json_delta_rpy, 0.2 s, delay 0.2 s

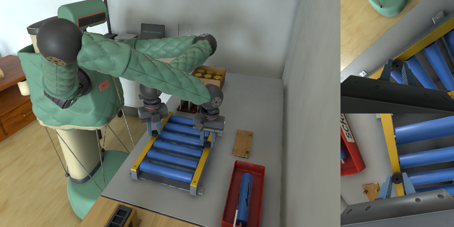R 742 -275 83, 0 0 -100, -100 -4 0, 29. L 516 -269 82, 0 0 -100, 78 62 0, 27. Base. Camera 880 -1078 760, -28 78 -55, 95 32 -3

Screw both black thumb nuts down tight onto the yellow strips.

{"right": {"rotation": {"roll": 0.0, "pitch": 0.0, "yaw": -6.5}, "grip": 0.00}, "left": {"position": {"x": 0.5, "y": -0.7, "z": -0.1}, "rotation": {"roll": 0.0, "pitch": 0.1, "yaw": -6.4}, "grip": 0.16}}
